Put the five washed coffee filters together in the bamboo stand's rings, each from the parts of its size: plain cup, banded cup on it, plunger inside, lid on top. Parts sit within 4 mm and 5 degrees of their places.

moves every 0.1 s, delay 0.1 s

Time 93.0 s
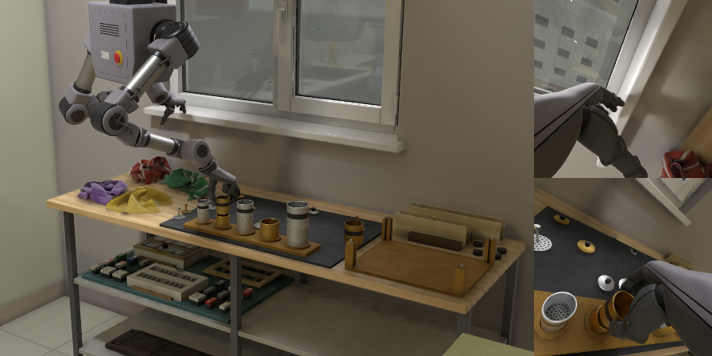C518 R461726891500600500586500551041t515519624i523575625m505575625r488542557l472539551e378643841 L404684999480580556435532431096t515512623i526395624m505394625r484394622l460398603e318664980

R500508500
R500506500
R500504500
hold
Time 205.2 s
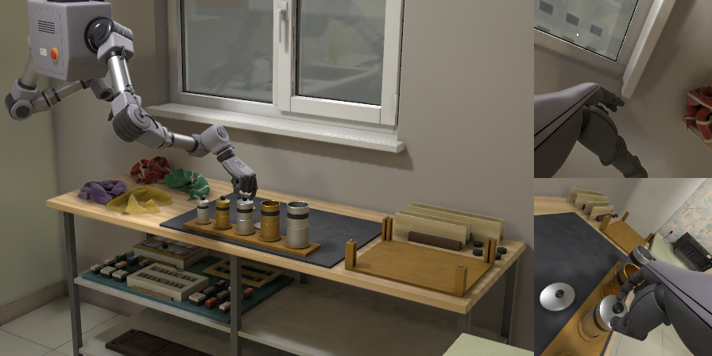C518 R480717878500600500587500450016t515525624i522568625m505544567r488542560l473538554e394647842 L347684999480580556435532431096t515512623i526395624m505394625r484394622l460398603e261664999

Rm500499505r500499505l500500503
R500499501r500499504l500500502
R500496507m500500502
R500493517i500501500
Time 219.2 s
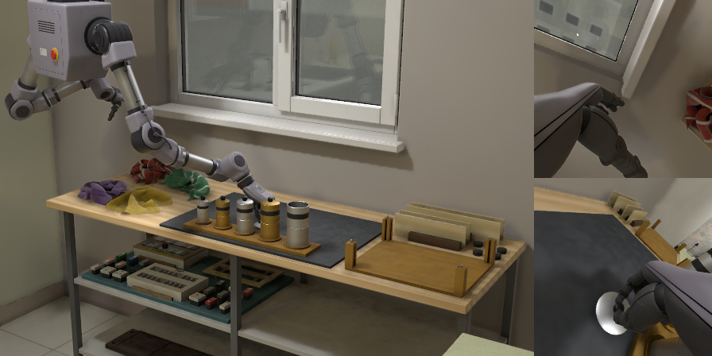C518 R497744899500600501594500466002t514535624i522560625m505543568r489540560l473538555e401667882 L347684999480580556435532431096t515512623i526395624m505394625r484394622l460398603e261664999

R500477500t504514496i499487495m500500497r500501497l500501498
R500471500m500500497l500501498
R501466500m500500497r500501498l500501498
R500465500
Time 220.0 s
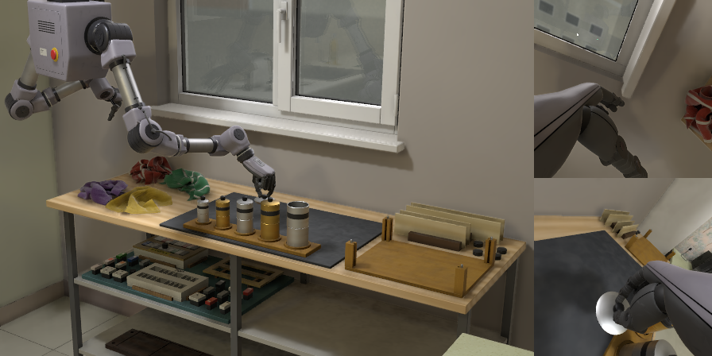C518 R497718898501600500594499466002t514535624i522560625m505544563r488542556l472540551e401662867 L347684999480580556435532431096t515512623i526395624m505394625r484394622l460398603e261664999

R509471483
R514476473499499501500
R519480467
R522484462
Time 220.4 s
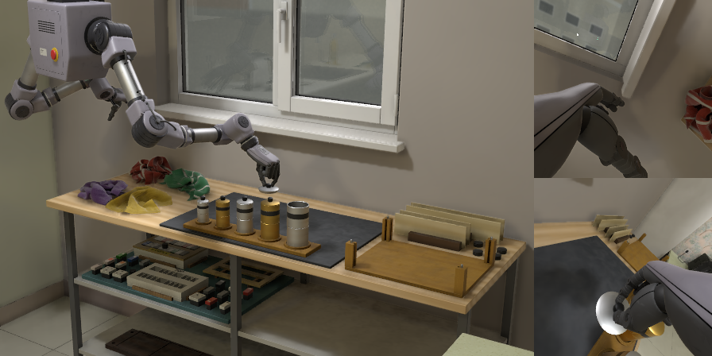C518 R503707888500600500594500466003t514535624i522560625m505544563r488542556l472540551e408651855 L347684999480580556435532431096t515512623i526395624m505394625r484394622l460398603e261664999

R522488461
R522490459
R522490460
R522490460
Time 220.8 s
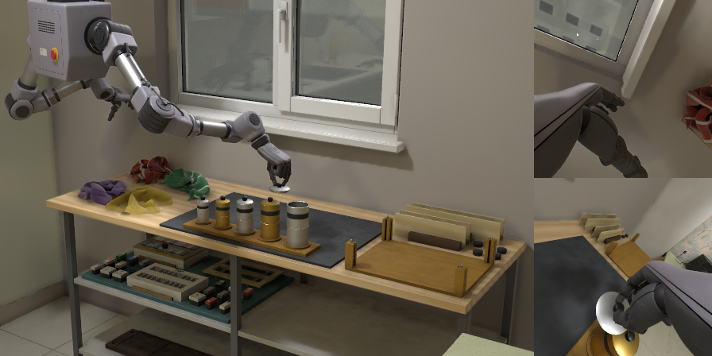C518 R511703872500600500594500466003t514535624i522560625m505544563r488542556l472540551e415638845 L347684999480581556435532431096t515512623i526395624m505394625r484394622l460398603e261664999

R522490460
R521492461
R519496464
R517502470
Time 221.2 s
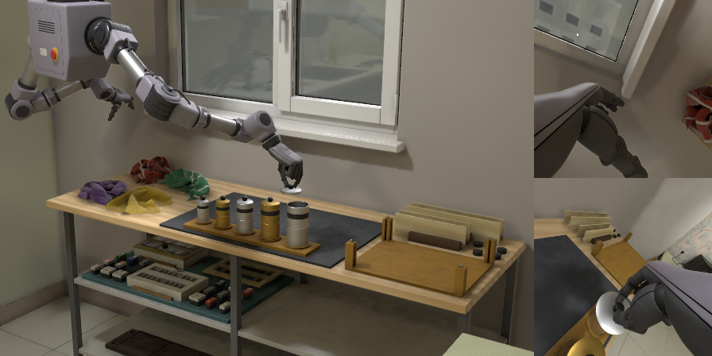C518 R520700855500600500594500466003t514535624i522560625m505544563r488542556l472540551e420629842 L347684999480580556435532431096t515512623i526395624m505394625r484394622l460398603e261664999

R513507478
R508511486
R503511493
R501507498
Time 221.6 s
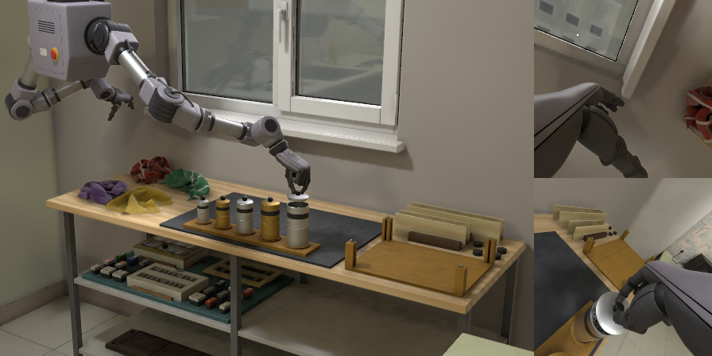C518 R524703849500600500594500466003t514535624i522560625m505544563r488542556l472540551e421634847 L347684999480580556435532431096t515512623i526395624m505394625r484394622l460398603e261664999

hold
hold
hold
R500503501
R500506502
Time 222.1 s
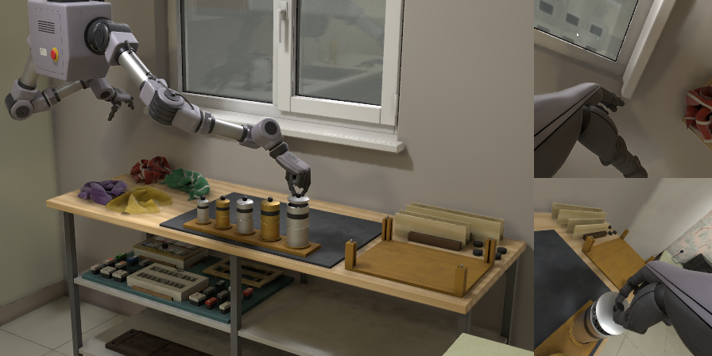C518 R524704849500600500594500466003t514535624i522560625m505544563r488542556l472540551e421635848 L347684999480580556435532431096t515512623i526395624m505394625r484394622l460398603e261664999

R500508502
R500509500
R500509499
R500507500
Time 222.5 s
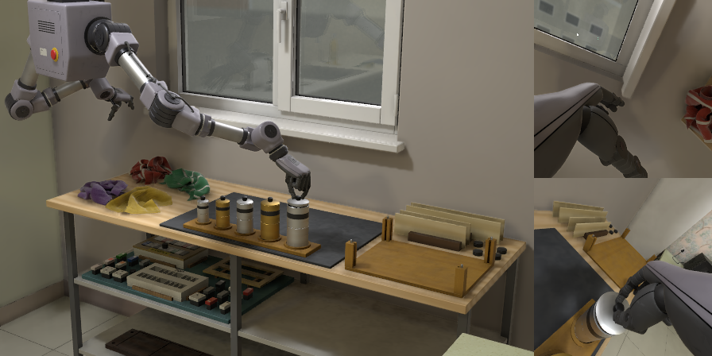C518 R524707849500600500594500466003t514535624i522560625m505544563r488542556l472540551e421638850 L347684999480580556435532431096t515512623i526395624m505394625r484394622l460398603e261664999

R500504500
R500501500
hold
hold
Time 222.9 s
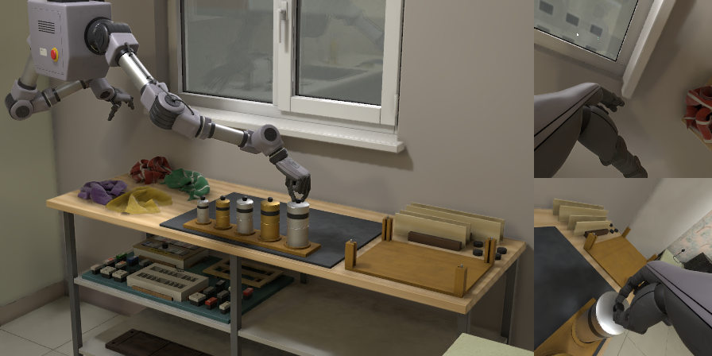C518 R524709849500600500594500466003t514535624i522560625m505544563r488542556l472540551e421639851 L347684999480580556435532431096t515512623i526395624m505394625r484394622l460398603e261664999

hold
Rt504510497i499490497m500501500
Rt501504499i499497499m500501500
Rt499500500i500501500m500499500
Rt500499500m500499500
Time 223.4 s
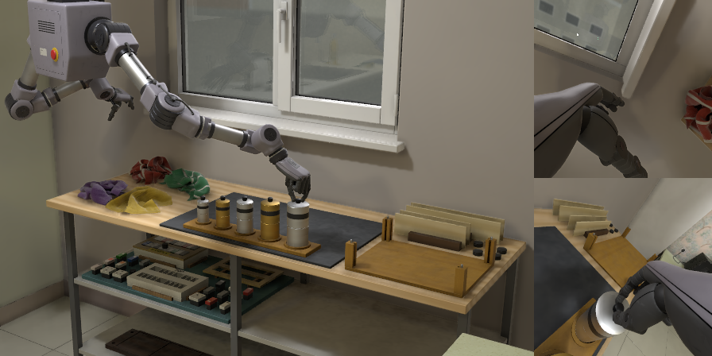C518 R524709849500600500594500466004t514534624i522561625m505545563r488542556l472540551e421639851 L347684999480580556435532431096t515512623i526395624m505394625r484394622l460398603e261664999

hold
Rt500499500i500501500
Rt500497500i500503500
Rt500492500i500507500m500500503r500499503l500499502
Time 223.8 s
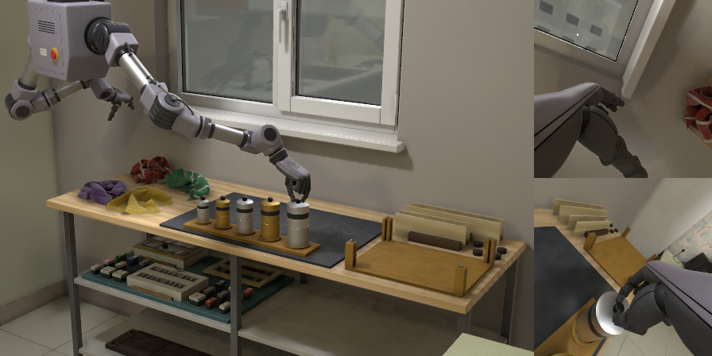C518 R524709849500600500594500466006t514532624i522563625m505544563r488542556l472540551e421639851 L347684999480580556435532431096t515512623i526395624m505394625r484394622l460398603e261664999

Rt501494500i501505500m500500506r500499505l500499504
Ri500502500m500500507r500499505l500499504
R500499500m500500506r500499506l500499505
R500493500m500500505r500499505l500499504
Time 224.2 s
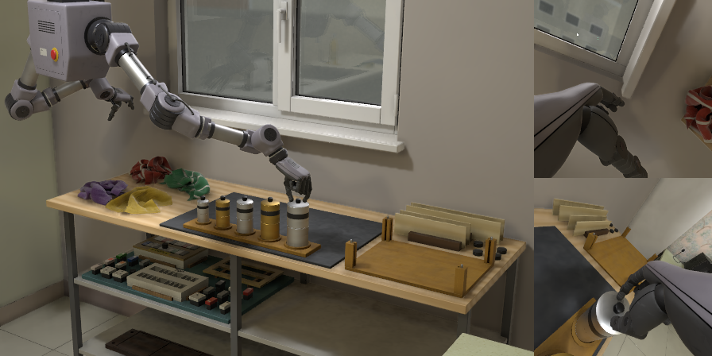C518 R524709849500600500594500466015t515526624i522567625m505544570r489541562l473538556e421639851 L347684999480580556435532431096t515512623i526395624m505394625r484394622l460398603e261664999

R500485500l500499503
R501476499m500500502r500500502
R501471500l500500501
R500471500
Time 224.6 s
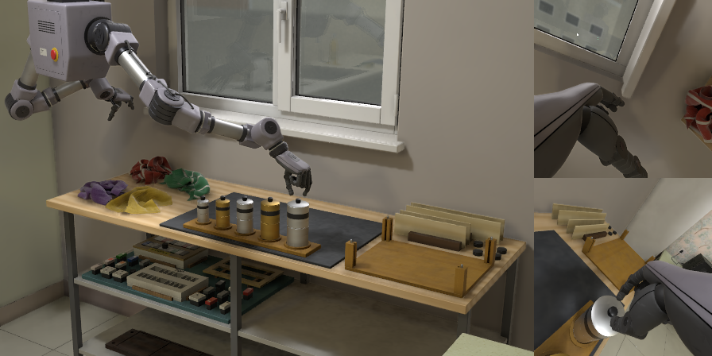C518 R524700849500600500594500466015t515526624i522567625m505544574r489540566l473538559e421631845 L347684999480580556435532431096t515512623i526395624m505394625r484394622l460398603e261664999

R500477500
R499487500
hold
hold
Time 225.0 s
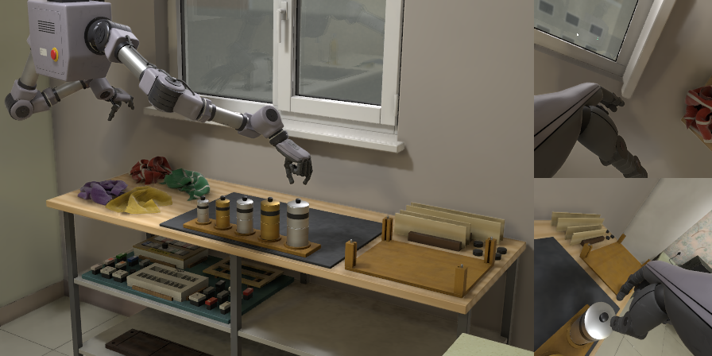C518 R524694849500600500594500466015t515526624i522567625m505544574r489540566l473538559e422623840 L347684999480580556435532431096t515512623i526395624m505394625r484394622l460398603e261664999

R500500500
hold
hold
hold
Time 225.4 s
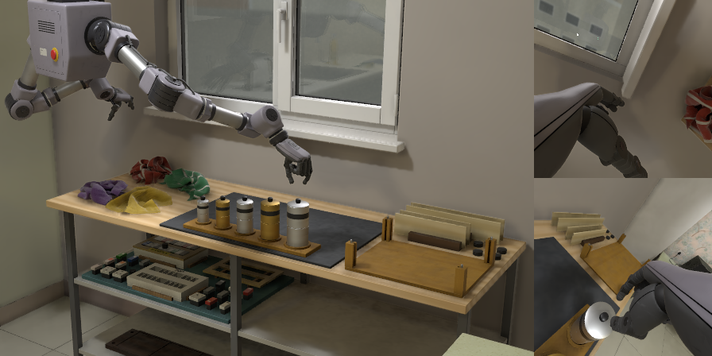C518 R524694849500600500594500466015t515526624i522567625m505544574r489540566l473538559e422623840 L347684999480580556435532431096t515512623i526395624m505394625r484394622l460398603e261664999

hold
hold
hold
hold
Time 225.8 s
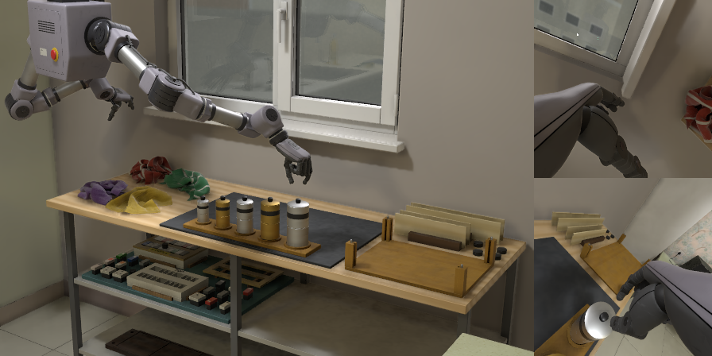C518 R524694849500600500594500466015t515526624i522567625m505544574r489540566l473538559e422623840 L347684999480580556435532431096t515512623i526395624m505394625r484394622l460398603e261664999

done
